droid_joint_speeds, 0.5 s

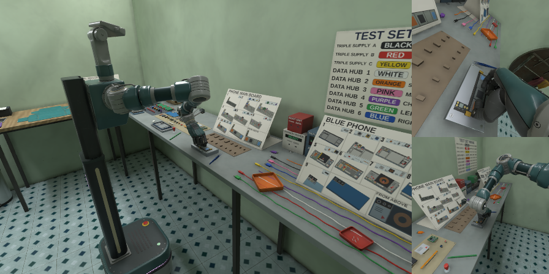R joints 99 38 -127 118 -107 99 -4, 431 -218 24, 8 -6 -100, -7 -100 5, 17, tips 17 24 107, 17 70 108, 6 43 73, -10 41 65, -21 40 59. Torso joints 696. Base. Camera -192 -1189 565, 51 76 -39, 82 -58 -5

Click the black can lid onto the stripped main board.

[0.03, 0.00, 0.03, -0.02, 0.11, 0.04, -0.10, 0.91, 0.000, 0.010, 0.000, 0.002, -0.016, 0.000, 0.000, 0.000, 0.000, 0.000, 0.000, 0.000, 0.000, 0.000, 0.000, 0.000, 0.000, 0.000, 0.000]
